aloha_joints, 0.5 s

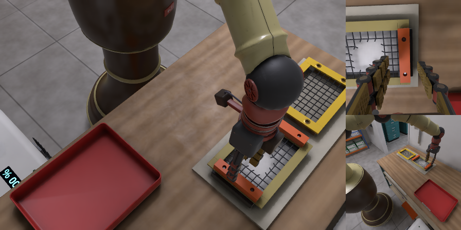R joints 35 54 13 52 0 59 -24, 678 -454 915, 0 0 -100, -19 -98 0, 50. Torso joints 260. Base. Camera 720 -803 1580, -29 47 -83, 85 53 0
[0.612, 0.949, 0.235, 0.909, 0.001, 1.038, -0.417, 0.38, 0.260, 0.000, 0.000, 0.000]

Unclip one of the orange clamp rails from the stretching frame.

[0.613, 1.029, 0.244, 0.866, 0.001, 0.993, -0.418, 0.27, 0.260, 0.000, 0.000, 0.000]
